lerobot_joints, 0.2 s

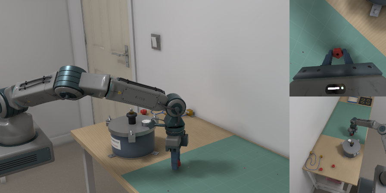R joints 70 68 51 63 -51 69 25, 512 -484 30, 0 -1 -100, 73 68 0, 34. Torso joints 488. Camera -119 -1379 645, 48 82 -31, 86 -51 -5
{"j1.pos": 69.9, "j2.pos": 68.2, "j3.pos": 50.6, "j4.pos": 63.4, "j5.pos": -50.7, "j6.pos": 68.5, "j7.pos": 25.2, "grip.pos": 31, "t1.pos": 488.0}

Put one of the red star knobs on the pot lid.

{"j1.pos": 71.1, "j2.pos": 65.3, "j3.pos": 52.0, "j4.pos": 65.9, "j5.pos": -49.9, "j6.pos": 69.8, "j7.pos": 20.6, "grip.pos": 25, "t1.pos": 488.0}
